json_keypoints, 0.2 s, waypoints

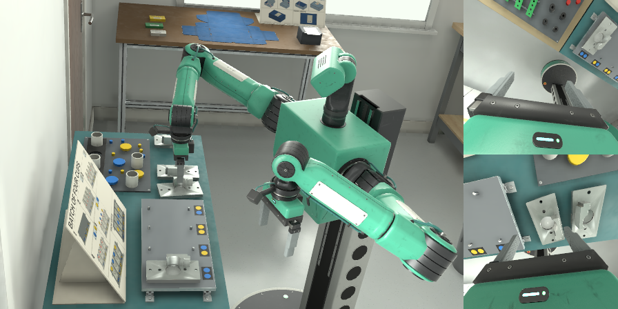R 426 -283 95, -2 2 -100, -33 -94 -1, 96. L 474 380 337, 0 0 -100, 0 -100 0, 110. Camera 1174 1302 1228, -44 -74 -51, -89 45 12
{"right": {"points": [428.8, -285.1, 215.2, 445.1, -228.4, 95.7, 406.7, -337.8, 94.9]}, "left": {"points": [474.1, 379.8, 456.5, 473.9, 314.8, 336.5, 473.8, 444.8, 336.5]}}

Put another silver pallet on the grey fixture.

{"right": {"points": [407.3, -331.3, 212.6, 424.5, -275.9, 92.7, 386.1, -385.3, 92.7]}, "left": {"points": [474.0, 379.5, 456.6, 474.0, 314.7, 336.6, 473.9, 444.7, 336.7]}}
